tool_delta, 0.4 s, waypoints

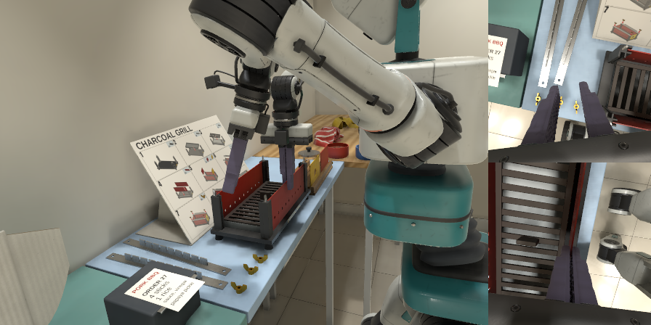R 95 322 839, -1 100 0, 90 1 -44, 2. L -48 236 647, -31 95 3, 12 0 99, 30. Base. Camera 1279, -2 29 96, 100 8 0

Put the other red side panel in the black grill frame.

R500500501500501500524 L500500500 B500500500
